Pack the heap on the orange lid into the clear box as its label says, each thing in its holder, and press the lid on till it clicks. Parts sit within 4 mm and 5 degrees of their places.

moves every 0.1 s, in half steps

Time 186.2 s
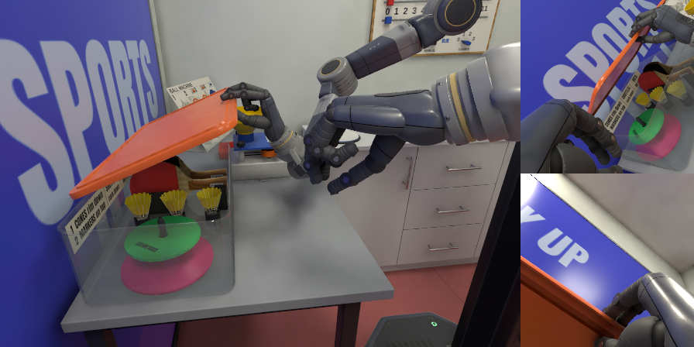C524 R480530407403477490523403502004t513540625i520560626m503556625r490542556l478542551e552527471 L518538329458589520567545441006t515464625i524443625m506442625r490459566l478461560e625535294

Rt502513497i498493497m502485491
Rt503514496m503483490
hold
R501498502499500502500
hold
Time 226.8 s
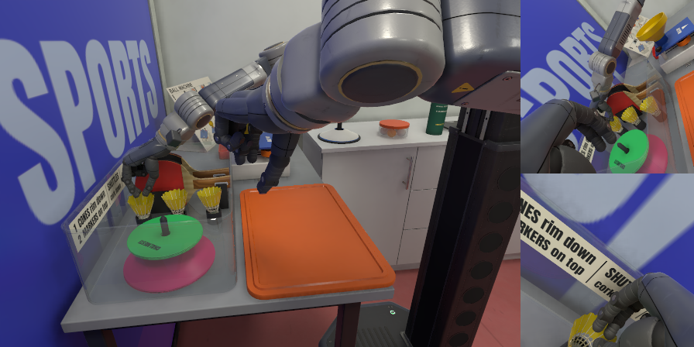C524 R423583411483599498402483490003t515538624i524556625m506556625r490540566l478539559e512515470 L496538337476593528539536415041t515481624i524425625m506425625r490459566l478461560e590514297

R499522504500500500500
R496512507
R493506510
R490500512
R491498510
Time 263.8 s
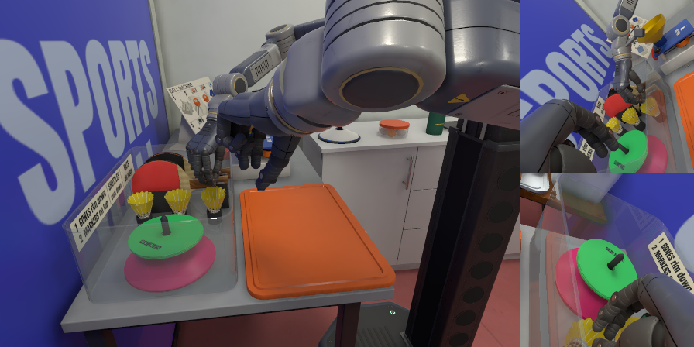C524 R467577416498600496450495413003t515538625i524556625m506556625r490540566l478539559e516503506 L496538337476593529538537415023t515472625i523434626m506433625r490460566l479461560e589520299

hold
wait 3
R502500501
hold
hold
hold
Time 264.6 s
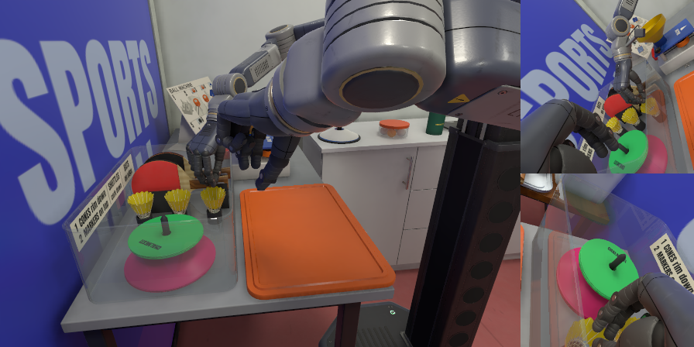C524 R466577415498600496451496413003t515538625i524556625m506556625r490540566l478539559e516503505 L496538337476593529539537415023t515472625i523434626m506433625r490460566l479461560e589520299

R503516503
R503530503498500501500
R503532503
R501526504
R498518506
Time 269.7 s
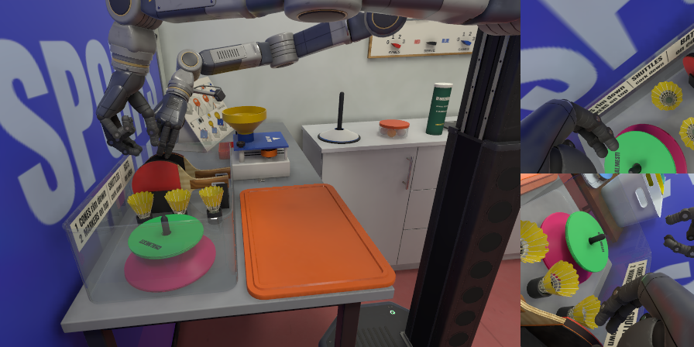C524 R435563433459591495510500401019t515530625i524563625m506564625r490540566l478539559e516508501 L441544387535594503593465509023t515472625i523434626m506433625r490460566l479461560e519483352

R502498499
R502506499
R502520499e498506491
R505528497501500502500 Le500496508
R505528497
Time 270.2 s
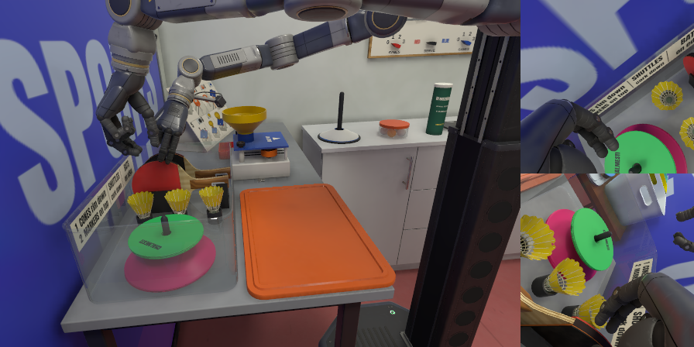C524 R435568433458591496510500401019t515530625i524563625m506564625r490540566l478539559e516510501 L441544387535594503593465509023t515472625i523434626m506433625r490460566l479461560e519483353

R505526497
R502526499500502500500
R502518501
R504508499
R504500499
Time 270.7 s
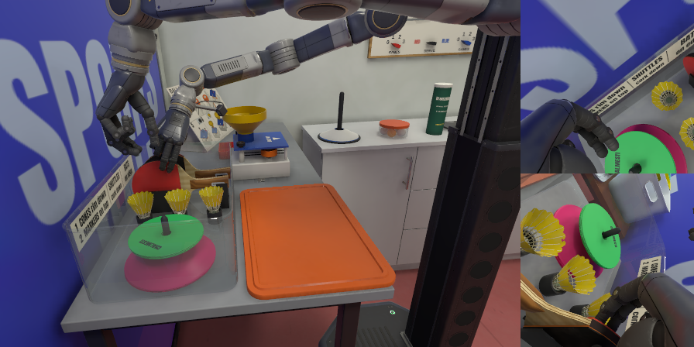C524 R435573433458591496510500400019t515530625i524563625m506564625r490540566l478539559e516513499 L441544387535594504593465509023t515472625i523434626m506433625r490460566l479461560e519482353

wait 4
R503496497
hold
hold
hold
Rt500506500i500496500m500495500
hold
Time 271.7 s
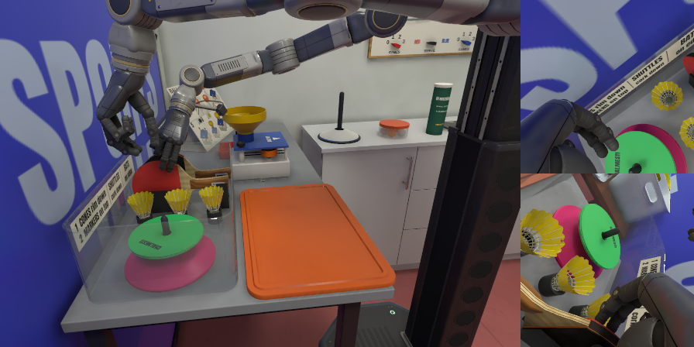C524 R435573433458591496510500400017t515531625i524563625m506563625r490540566l478539559e516513499 L441544387535594504593465509023t515472625i523434626m506433625r490460566l479461560e519482353

Rt500506500i500495500m500495500
Rt500501500i500495500
Rt500502499i499500500
Rt500508497i499499499m500497498r500500499
Rt501513496i499497498m500496497r500500497l501500497
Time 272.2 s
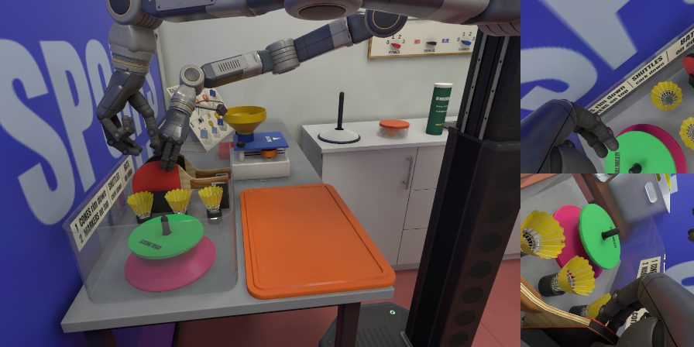C524 R435573433458591496510500400011t515534625i524559625m506559626r490540566l478539559e516513499 L441544387535594503593465509023t515472625i523434626m506433625r490460566l479461560e519482353

Rt501513496i499495498m500495497
Rm499494498r500500497
Rr500500497l501500498
R502496499l501500498
R500494500r500500497l500500498
R498494499l500500498
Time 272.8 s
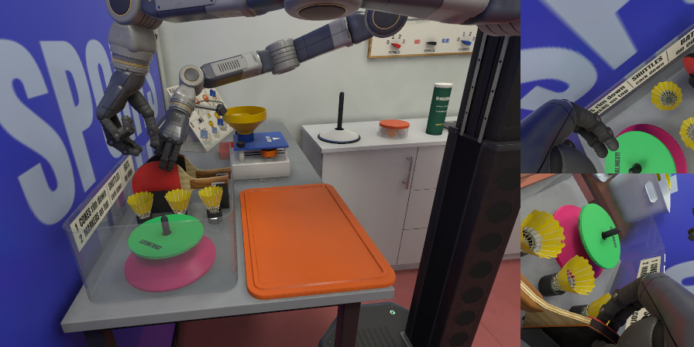C524 R435573433458591496510500400009t515535624i523559625m506559626r491540561l479539555e516513499 L441544387535594503593465509023t515472625i523434626m506433625r490460566l479461560e519482353

R497496497m500494497r499500497l500500498
R497498497
Rr500501498l500501498
hold
hold
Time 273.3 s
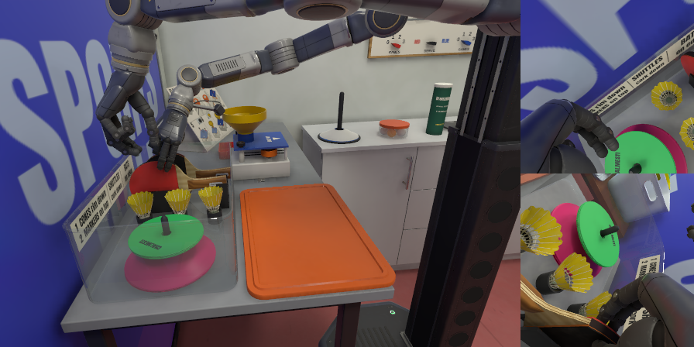C524 R433573433458591496510500400009t515535624i523559625m506559625r491541557l479540552e516513498 L441544387535594503593465509023t515472625i523434626m506433625r490460566l479461560e519482353

Rt500506499i500497500m500497499
Rt500501500i500499500m500499500r500499501l500499501
Rt500499500i500502500m500502500
Rt500498500i500503500m500503500
Rt500497500i500504500m500503500
Ri500502500m500502500
Rr500500501l500500501
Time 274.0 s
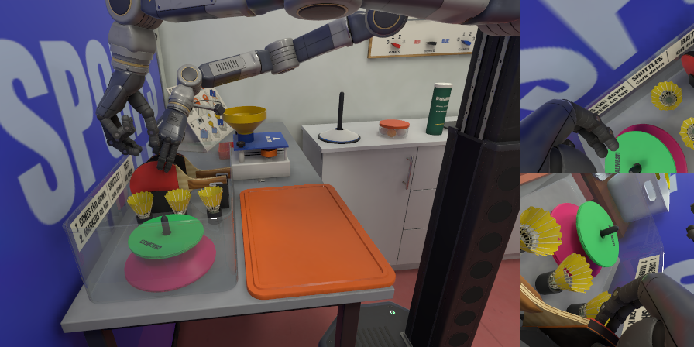C524 R433573433458591496510500400017t515531625i524563625m506563626r491540558l478539552e516513498 L441544387535594504593465509023t515472625i523434626m506433625r490460566l479461560e519482353

hold
Rm500501500
hold
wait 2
R508486500
R516468501
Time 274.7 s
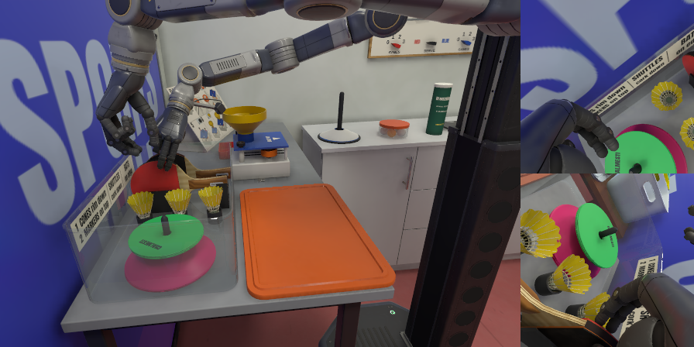C524 R434571433458591496509500400018t515531625i524563625m506564626r491540559l478539553e516512499 L441544387535594504593465509023t515472625i523434626m506433625r490460566l479461560e519482353

R519454507
R514448516e505470526
R507460541t500499500r499500503l501500502
R501486575l501499503
R498504572r500500503l500500505
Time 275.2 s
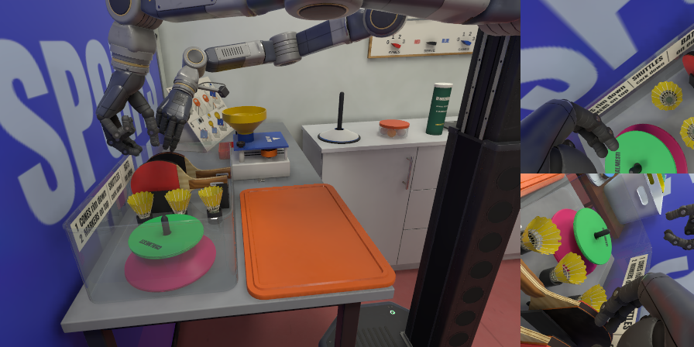C524 R436563445458591496509500400019t515530625i524563625m506564626r490540562l479539556e519508508 L441544387535594504593465509023t515472625i523434626m506433625r490460566l479461560e519482353

R500506537r500500502l500500503
Rr500500502l500500503
Rr500500502
Rr500500502
hold
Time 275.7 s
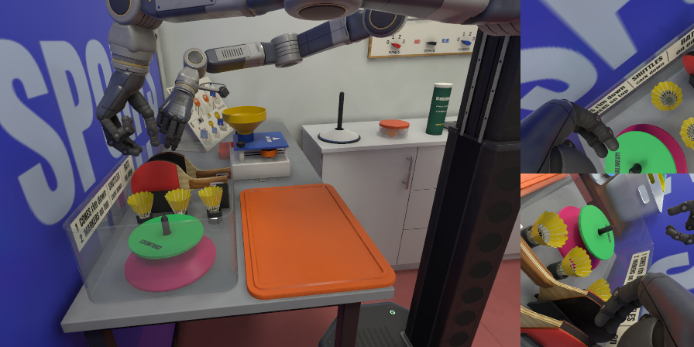C524 R436563447458591496510500400019t515530625i524563625m506564626r490539565l478539560e520509509 L441544387535594504593465509023t515472625i523434626m506433625r490460566l479461560e519482353

R502500499r500501501
R504512501
R504526501
R504530499500498500500e497510489
R505530497
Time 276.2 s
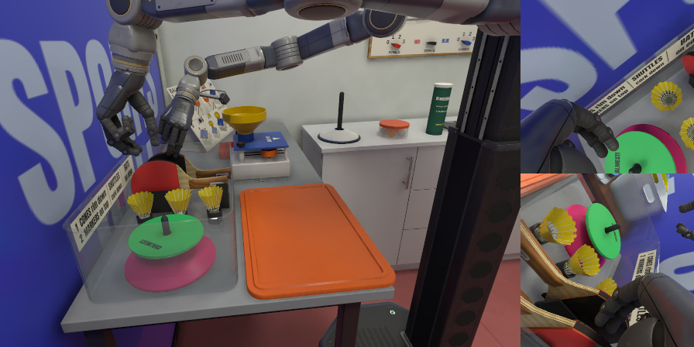C524 R436569447458591496510500401019t515530625i524563625m506564626r490540566l479539560e520511508 L441544387535594503593465509023t515472625i523434626m506433625r490460566l479461560e519482353

R504526499
R504524499
R504514501
hold
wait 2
Rt500507500i500495500m500494500
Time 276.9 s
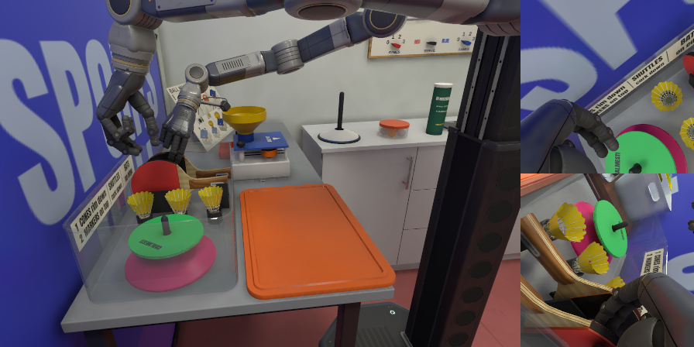C524 R436573448458591496510500401019t515530625i524563625m506564626r490540566l479539560e521514507 L441544387535594503593465509023t515472625i523434626m506433625r490460566l479461560e519482353

hold
Rt500507500i500495500m500494500
Rt500503499i500499500m500498499
Rt501510497i499496499m500496498r500500499l500501499
Rt502517494i499493497m499493496r500500497l501500497
Rt502520492i498490496m499490495l501501497
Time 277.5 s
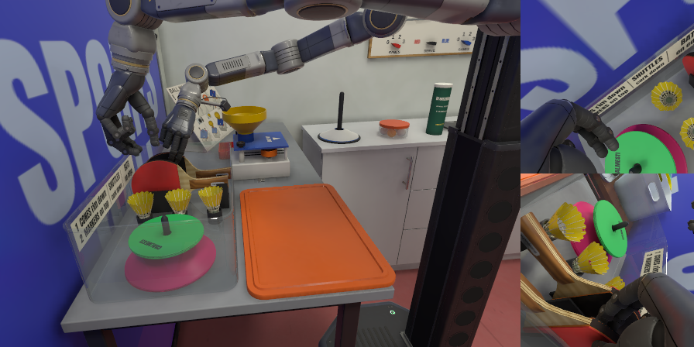C524 R436573448458591496510500401009t515535625i524559626m506559626r490540565l479539558e521514507 L441544387535594503593465509023t515472625i523434626m506433625r490460566l479461560e519482353

Rr500500497
R502496499t502519493r500500497l501500498
R502494499l500500498
R499492498r500500497l500500498
R492494498
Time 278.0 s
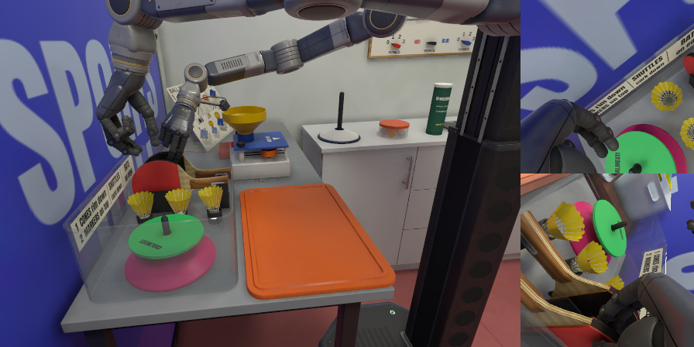C524 R435573447458591496510500401008t515536624i523559625m506559625r490540560l479540554e520513507 L441544387535594503593465509023t515472625i523434626m506433625r490460566l479461560e519482353

R488496497500502500500r500501497l500501498
R487498494
R491498495500504500500
Rr499501498l500501498
hold
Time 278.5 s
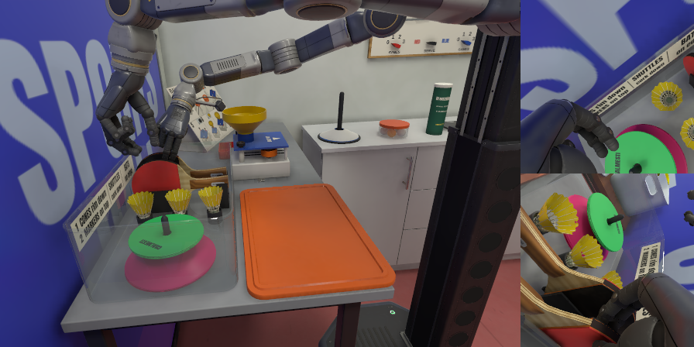C524 R432573447458591496508500400008t514536624i523559625m506559625r490542557l478541552e518513504 L441544387535594503593465509023t515472625i523434626m506433625r490460566l479461560e519482353

hold
R502498499t502515495i499493498m500493497r500501500
Rt500505498i500498499m500497499
Rt500499500i500501500m500501500r500500501l500500501
R504498499t500498500i500502500m500502500r500499500
Rt500497500i500503500m500503500
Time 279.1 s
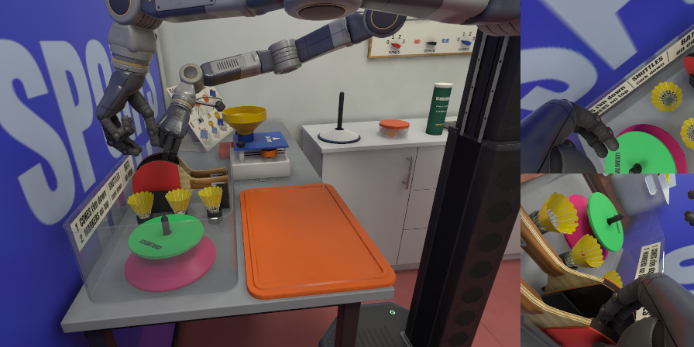C524 R432573447458591496508500400012t515534625i524560625m507561626r490542557l478542552e518513504 L441544387535594503593465509023t515472625i523434626m506433625r490460566l479461560e519482353

Rt500496500i500504500m500504500
Rt500496500i500503500r500500502l501498503
Rr500499506l500499503
Rl501499505
Rl501499504
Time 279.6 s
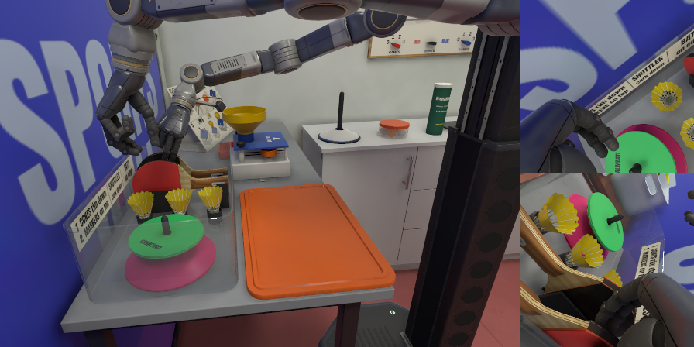C524 R432573447458591497508500400020t514529625i524564625m507565626r490540562l478540555e518513504 L441544387535594503593465509023t515472625i523434626m506433625r490460566l479461560e519482353

R505494497t501500500r500500502l501499504
R511480497r500500502l500500502
R516466501r500500502
R518456501r500500502l500500501e503476520
R516450494
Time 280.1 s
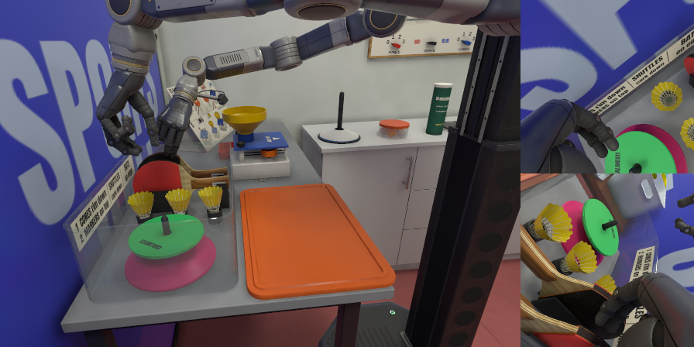C524 R435567447458591497508500400021t515529625i524564625m507565626r490540565l478539559e520510508 L441544387535594504593465509023t515472625i523434626m506433625r490460566l479461560e519482353

R514454465500498500500r500500501
R515466442500496500500
R511480455
R505492483
hold
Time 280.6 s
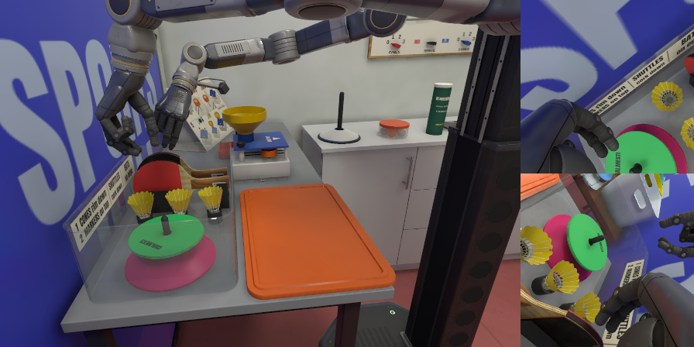C524 R437559438458591496510500400021t515529625i524564625m507565626r490540566l478539560e518506507 L441544387535594504593465509023t515472625i523434626m506433625r490460566l479461560e519482353

hold
hold
hold
R498516485
R494534471
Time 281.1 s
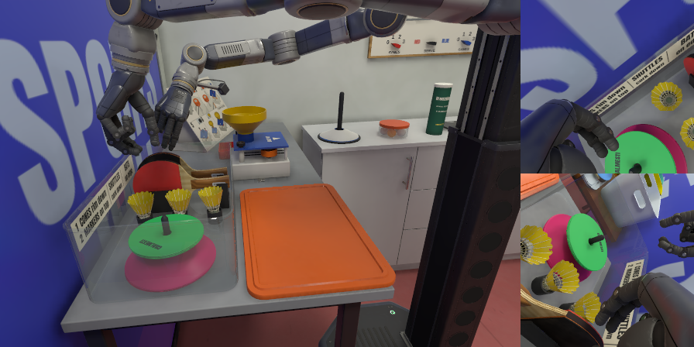C524 R437561437458591496510500400021t515529625i524564625m507565626r490540566l478539560e517507505 L441544387535594503593465509023t515472625i523434626m506433625r490460566l479461560e519482353

R495544476e488516468
R498544487
R501540496501500502500
R504534499
R504520499
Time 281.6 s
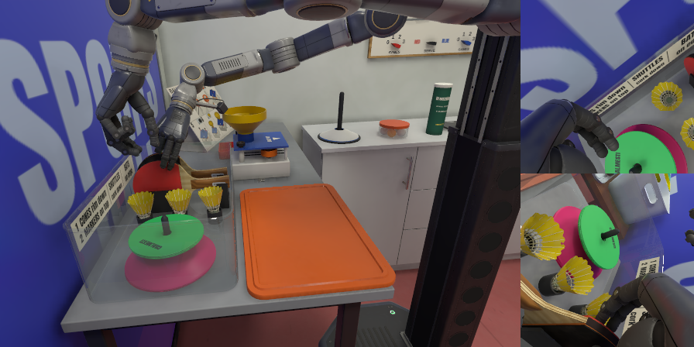C524 R435573434458591496510500400021t515529625i524564625m507565626r490540566l478539560e517513500 L441544387535594504593465509023t515472625i523434626m506433625r490460566l479461560e519482353

hold
hold
hold
Rt500506500i500495500m500494500
hold
Rt500505500i500495500m500494500
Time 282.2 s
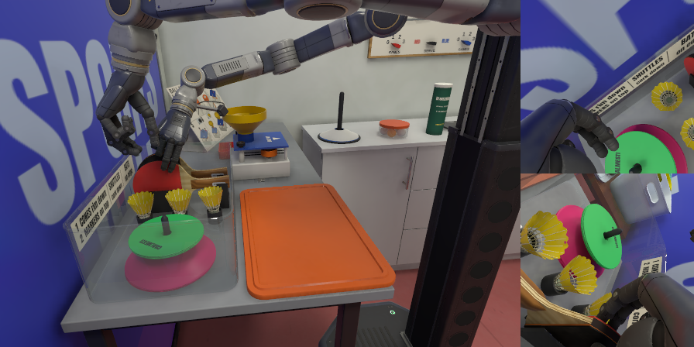C524 R435574433458590496510501401013t515533625i524560626m507560626r490540566l478539560e517513500 L441544387535594504593465509023t515472625i523434626m506433625r490460566l479461560e519482353

Rt500505500i500495500m500494500
Rt500503499i500499500m500498499
Rt500506498i499499499m499498498r500500498l501500498
R500498500r500500497
R498494499r500500497l501500497
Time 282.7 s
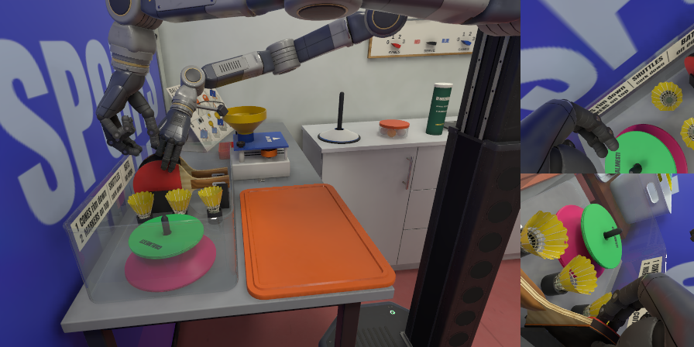C524 R435574433458591496510501401010t515534625i523560626m506559626r490540564l479539558e517513500 L441544387535594503593465509023t515472625i523434626m506433625r490460566l479461560e519482353

R494494498t500504499i500498499r500501498
R492496498
R494498498r500501498l500501498
R499498498
hold
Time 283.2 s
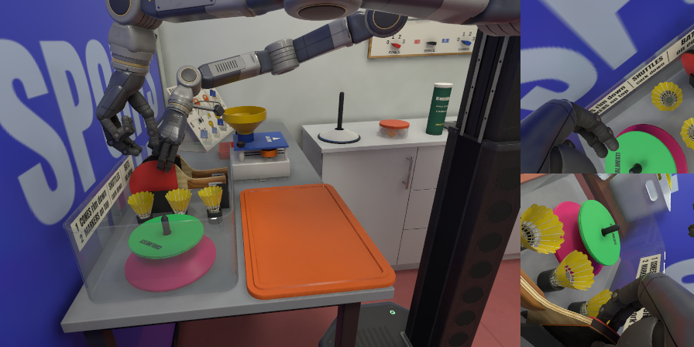C524 R433573433458591496510501401010t515534625i524560625m506559626r490541561l479540555e516513497 L441544387535594504593465509023t515472625i523434626m506433625r490460566l479461560e519482353

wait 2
Rt500502500i500499500m500499500
Rt500501500i500500501m500499500
Rt500499500i500502500m500502500
Rt500497500i500503500m500503500
Rt500496499i500504499m500504499
Rt500496500m500504500
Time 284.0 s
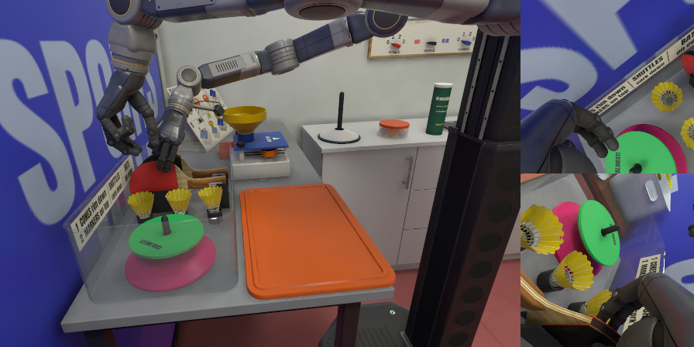C524 R433573433458590496510500401017t515531625i524563625m506562626r490541561l479540555e516513498 L441544387535594504593465509023t515472625i523434626m506433625r490460566l479461560e519482353

Ri500501500r500500501l500500501
Rt500499500m500501500r500499503l500499502
R506488500r500499504l500499503
R514468502r500499503
R523448509r500500502l500500502e504472530
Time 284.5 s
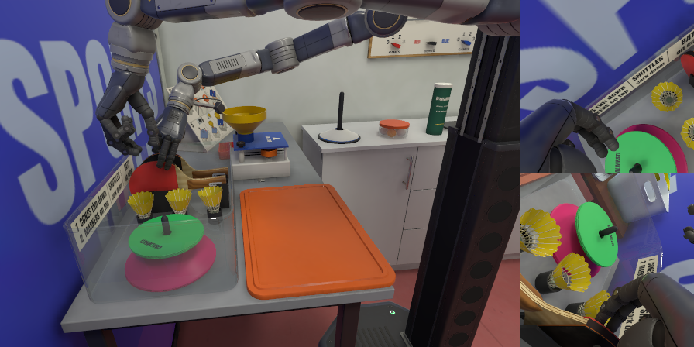C524 R434570433458590496510501400021t515529625i524564625m506565626r490540564l478539558e516512500 L441544387535594504593465509023t515472625i523434626m506433625r490460566l479461560e519482353

R524432519r500500502e506464537
R517442520e505472526
R510472509
hold
R501498498
